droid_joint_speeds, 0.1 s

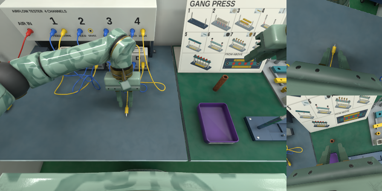R joints 129 75 -115 125 -124 89 -156, 466 -340 211, 35 0 -94, 0 -100 0, 26. L joints 74 22 -78 99 -137 125 32, 389 65 61, -35 0 -94, 0 100 0, 26. Torso joints 289. Base. Head 0 59. Camera 154 0 508, 51 0 -86, 0 -100 0

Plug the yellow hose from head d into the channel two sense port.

[0.00, 0.00, 0.00, 0.00, 0.00, 0.00, 0.00, 0.77, 0.00, 0.00, 0.00, 0.00, 0.00, 0.00, 0.00, 0.77, 0.000, 0.000, 0.000, 0.00, 0.00, 0.00]
